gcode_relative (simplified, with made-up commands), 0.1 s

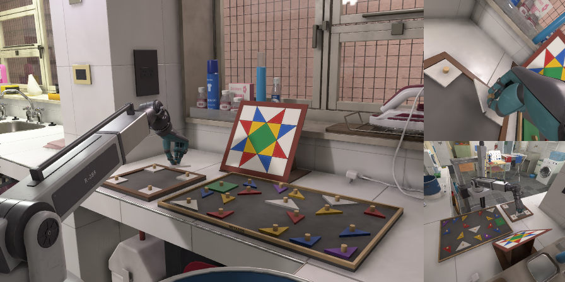R 773 77 936, 0 -1 -100, 98 -22 0, 6, tips 15 39 121, 24 62 123, 7 58 122, -8 30 69, -18 31 62. Base. Camera -388 -659 1307, 87 44 -21, 44 -90 -3

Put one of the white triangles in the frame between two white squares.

G91 G1 X4.4 Y8.6 Z-3.1 A0.1 B-0.2 C-0.1 S2.8
